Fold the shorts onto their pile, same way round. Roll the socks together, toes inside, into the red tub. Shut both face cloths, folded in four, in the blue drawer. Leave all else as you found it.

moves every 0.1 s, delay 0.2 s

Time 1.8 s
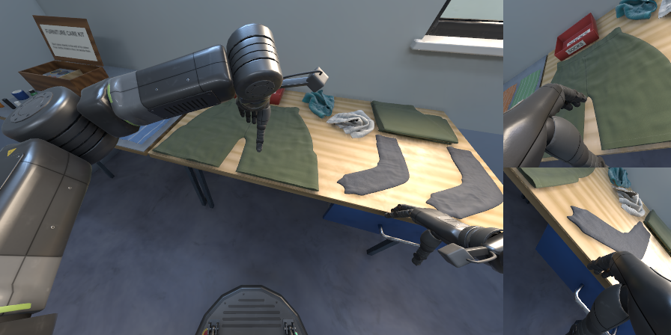C550 R599613287500600500500500600096t515488623i521606624m504606625r487607622l472604602e626576190 L504570341500600500500500400096t515512623i521394624m504394625r487393622l472396602e428540304 E500540

E587469
E611460
E619458
E609461
E582471
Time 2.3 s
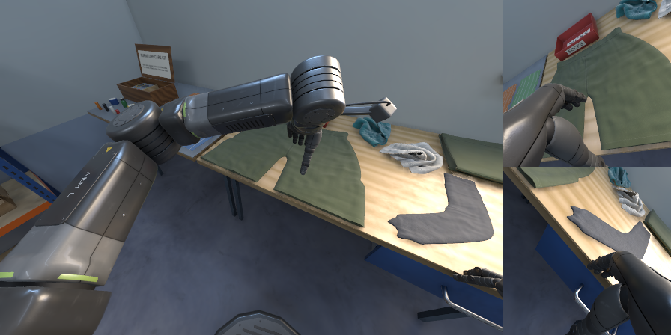C543 R613616253500600500530500595096t515488623i521606624m504606625r487607622l472604602e608578152 L538573333500600500470500405096t515512623i521394624m504394625r487393622l472396602e454543321 E518534

hold
hold
hold
hold
hold
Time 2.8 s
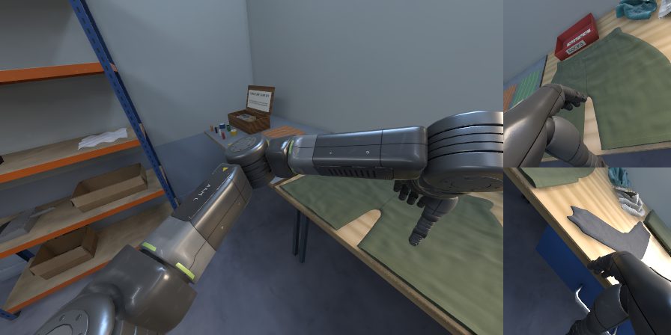C532 R613620205500600500566500576096t515488623i521606624m504606625r487607622l472604602e569582114 L577577308500600500434500424096t515512623i521394624m504394625r487393622l472396602e495547330 E541525

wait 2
Re499504501
Re497516505
Re495528509
Re494533512
Re494533514
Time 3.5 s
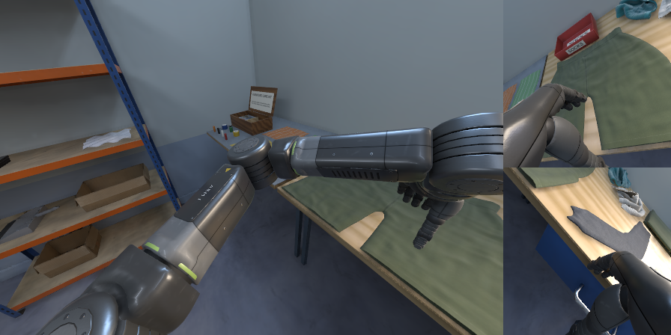C532 R613620204500600500566500575096t515488623i521606624m504606625r487607622l472604602e567585114 L578577307500600500434500425096t515512623i521394624m504394625r487393622l472396602e496547330 E542525

Re494533516
Re494534519
Re495534521
Re495533524
Re495532526
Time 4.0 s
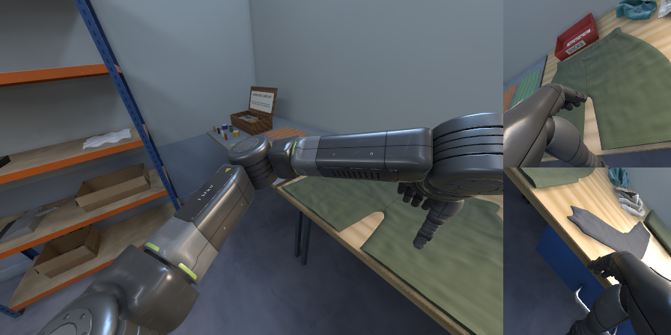C532 R613620204500600500566500575096t515488623i521606624m504606625r487607622l472604602e564602122 L578577307500600500434500425096t515512623i521394624m504394625r487393622l472396602e496547330 E542525

Re496530528
Re496530530
R499496500t500503501i500497501m500497500r500497500l500498501e500524528 L498499502t500497501i500503501m500503500r500503500l500502501
R498486501500498500500t500508501i500492501m500491500r500491500l500494503e511504510 L496497506501502500500t500492501i500508501m500509500r500509500l500506503
R496476502500497499500t500512501i500489501m500488500r500488500l500492504e521484492 L494496512501503501500t500488501i500511501m500512500r500512500l500508504
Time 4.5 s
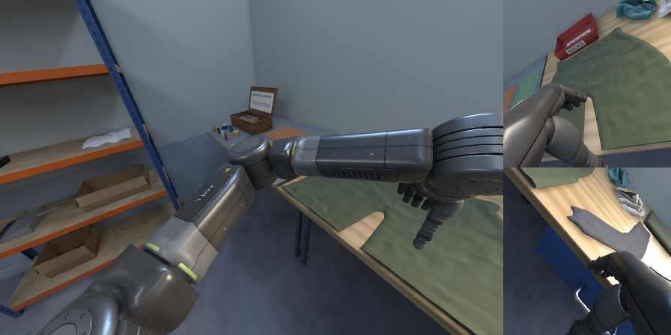C532 R613620204500600500566500575096t515488623i521606624m504606625r487607622l472604602e562618135 L578577307500600500434500425096t515512623i521394624m504394625r487393622l472396602e496547330 E542525

R495472503500497499500t500511500i500488500m500488500r500488500e525475485 L493495515502503502500t500488500i500512500m500512500r500512500
R495475507500496500500t500511500i500489500m500488500r500488500l501496502e525479491 L492496517502504502500t500489500i500511500m500512500r500512500l500504502
R497480513500492500500t500505500i500498500m500498500r500494500l501494503 L491498519502505502500t500495500i500502500m500502500r500506500l501506503
R499483522500489500500t501520500i500490500m500494500r500495500l501492503 L489499522503506502500t501480499i500510500m500506499r500505500l501508503
R500486533500488500500t500504500i500497500l500494502 L488500523503506502500t500497500i500503500m500503500
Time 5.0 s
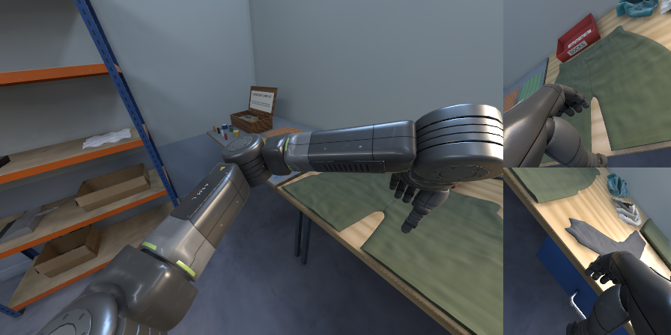C532 R612610205500600500563500578074t515502624i521590625m504591625r488591622l472596606e571614135 L575576313497600503430500428073t515497624i521410625m504409625r488409622l472404606e492546332 E542525

R501487541500488500500t500512500i500494500l500497501 L487499524503506503500t500487500i500507500m500505500
R500488546500488500500t499494500i500501500l499503499 L487499526503506503500t499506500i500499500m500501501r500501500
R498489548501488500500l499503499 L487499526503506502500
R493490547501488500500l499503499e538465519 L486499525503506502500
R489491544501487500500l499503499e532474525 L486499525504506503500
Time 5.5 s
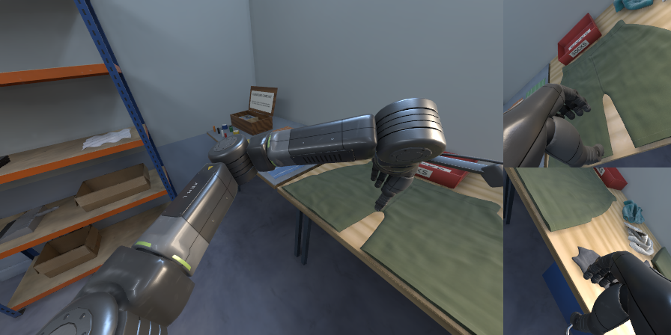C532 R612603222500600499545501589055t515515625i521584626m504586625r488586622l473587610e591600139 L570576325493599508423500436054t515485625i521417626m504415625r488413622l473412609e483547336 E542525

R483491538501487500500l499503499e525489531 L487499523504506502500
R478492536501486500500 L487500523503506502500
R475493536501486500500 L487500522503505502500
R474493538501486500500 L488500523503505502500
R473493537501486500500 L488500522503506501500e484500503
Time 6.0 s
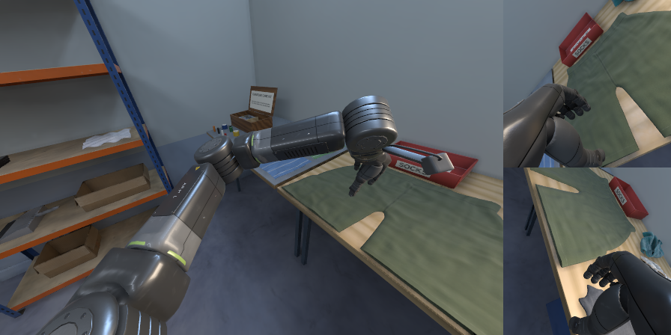C532 R606600243500600499524501597062t514508625i521585626m504585625r488586622l473587610e607589152 L563576338490598515417500445062t515491624i521415626m504414626r488414622l473412609e474549339 E542525

R471494537501485500500 L488501522503506501500e483500503
R471494537501485500500 L487501522504505501500
R471494536500486500500 L488502521504505502500
R471494534500486500500 L488502520504506502500
R472494532501486500500 L488502519503506501500
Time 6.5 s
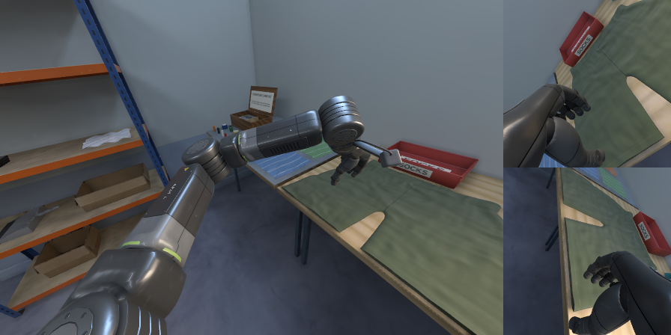C532 R593597262500600500498500600062t514508625i521585626m504585625r488586622l473587610e612595178 L558577349489597521412501453062t515491624i521415626m504414626r488414622l473412609e466549340 E542525

R473494530501486500500 L488502518503505501500
R473494528501485500500 L488502517503505502500
R473494524500483500500 L489502517503506502500
R472494521500482500500 L489502516503505501500
R469494517500481500500 L489502515504505500500
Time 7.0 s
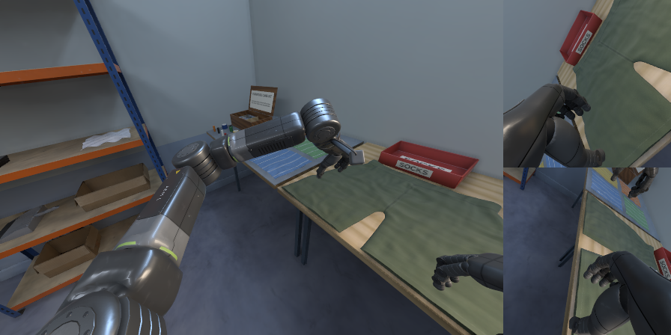C532 R577594280500600500470500595062t514508625i521585626m504585625r488586622l473587610e610594205 L551578360489595529407500463062t515491624i521415626m504414626r488414622l473412609e458552341 E542525

R465494514501481500500 L489502513504505501500
R462494511501481500500 L489502513504505501500
R461494508501481501500 L490502512503505501500
R459494505500480501500 L489503512503505501500
R457494503500480500500 L490503511503504501500
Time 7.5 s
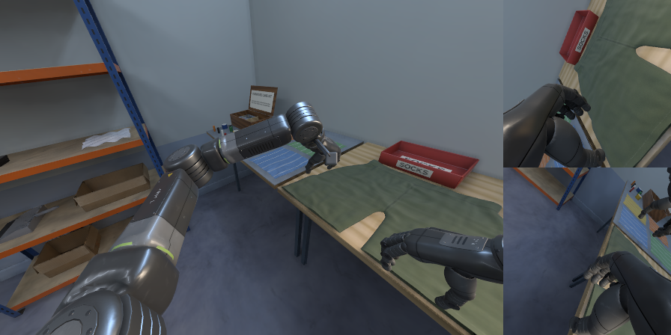C532 R562592288501600500443501582062t514508625i521585626m504585625r488586622l473587610e606593217 L547580368490593535404500471062t515491624i521415626m504414626r488414622l473412609e453553341 E542525

R456494501500481500500 L490503511504504501500e489500499
R460495499500483500500e490489522 L491502509504504501500
R476497498500489500500e497490511 L494500505502503500500
Re501495503
hold
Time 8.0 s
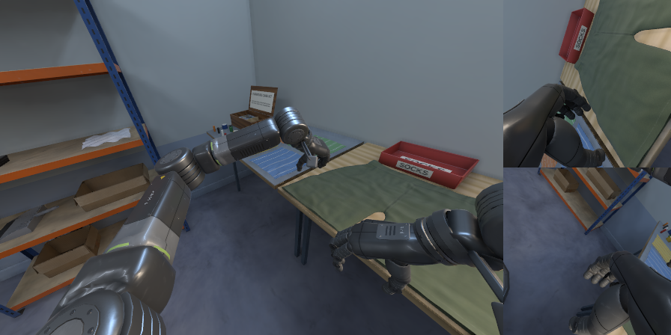C532 R541590290501600499419501558062t514508625i521585626m504585625r488586622l473587610e599590231 L542582374491591541402500479062t515491624i521415626m504414626r488414622l473412609e447555340 E542525

hold
hold
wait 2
R499498498 L500498497
L500497497
hold
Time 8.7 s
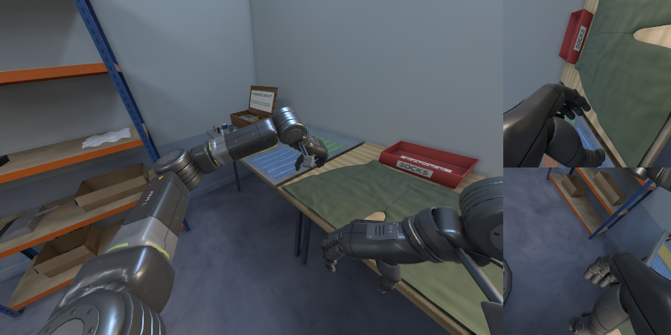C532 R539589289501600500416501555062t514508625i521585626m504585625r488586622l473587610e599588232 L541582375492591541402500480062t515491624i521415626m504414626r488414622l473412609e446555340 E542525

hold
hold
B500501499
B501505496
B503512491
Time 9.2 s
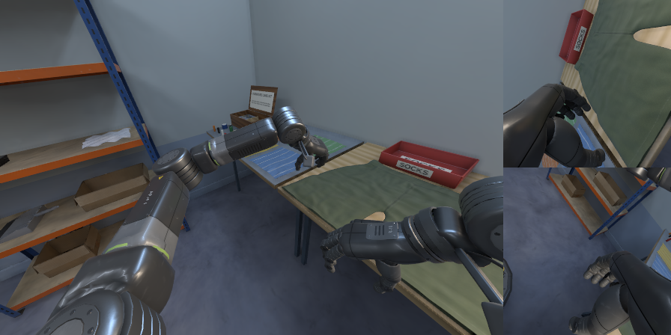C532 R538589289501600500416501555062t514508625i521585626m504585625r488586622l473587610e599588232 L541582374492591541402500480062t515491624i521415626m504414626r488414622l473412609e446555340 E542525

B505519486
B506524481
B508530477
L499499499 B509535473
B511540468
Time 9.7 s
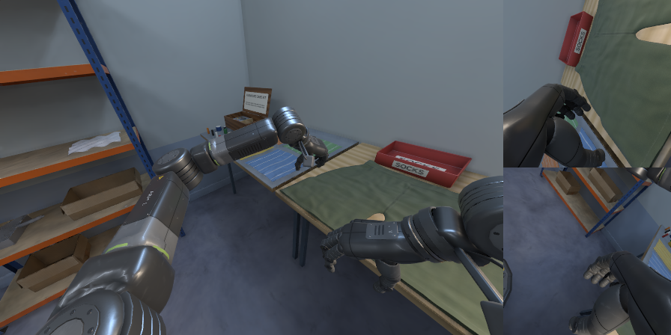C532 R538589289501600500416501555062t514508625i521585626m504585625r488586622l473587610e600588232 L541582375492591541402500480062t515491624i521415626m504414626r488414622l473412609e446555339 E542525

B512545464
B514549461
B515553458
B516556455
B517560452
